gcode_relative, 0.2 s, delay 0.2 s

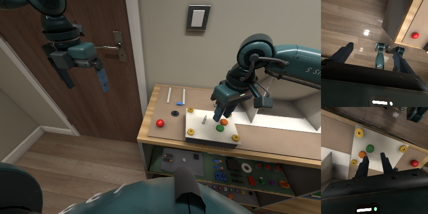R 420 -144 127, 0 0 -100, -53 85 0, 33. L 394 289 217, 0 0 -100, 0 -100 0, 110. Base. Camera 110 13 437, 71 12 -69, 16 -99 0

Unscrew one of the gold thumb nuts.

T1 G91 G1 X-13.4 Y-22.1 Z-7.3 A-0.3 B-0.3 C-21.0 S33.2
